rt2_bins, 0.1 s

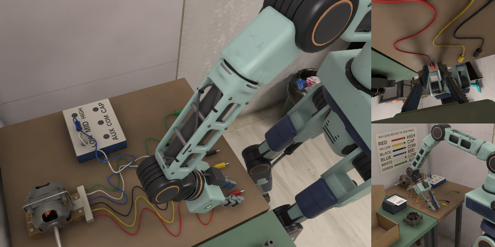R 386 116 25, -70 -9 -71, 13 -99 1, 30. Base. Camera 641 377 705, -22 -57 -79, -96 25 10

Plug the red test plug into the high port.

0 128 128 128 128 128 128 254 128 128 128
